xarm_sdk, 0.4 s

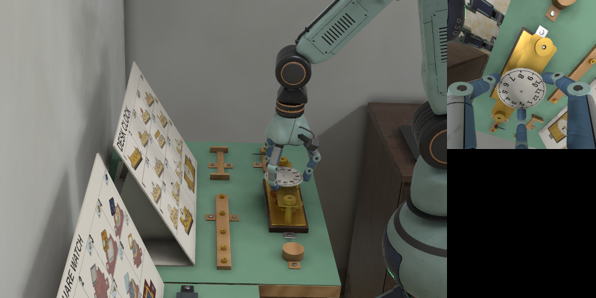R 285 -23 889, 0 0 -100, 100 -2 0, 78, tips 0 -47 146, 41 23 146, -41 24 147. Base. Camera 470 1387 1687, -3 -89 -46, -100 2 4
arm.set_servo_cartesian([285.1, -23.2, 888.9, -179.8, -0.1, 89.0])
arm.set_gripper_position(469)
arm.move_thumb(0.0, -46.8, 146.3)
arm.move_index(40.7, 23.1, 146.5)
arm.move_middle(-41.4, 24.2, 146.6)
base.move(0.0, 0.0, 0.0)

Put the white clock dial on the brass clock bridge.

arm.set_servo_cartesian([285.1, -22.9, 875.8, -179.9, -0.1, 89.1])
arm.set_gripper_position(383)
arm.move_thumb(0.0, -38.5, 145.0)
arm.move_index(28.7, 18.1, 144.5)
arm.move_middle(-30.1, 16.8, 144.6)
base.move(0.1, 0.1, 0.0)
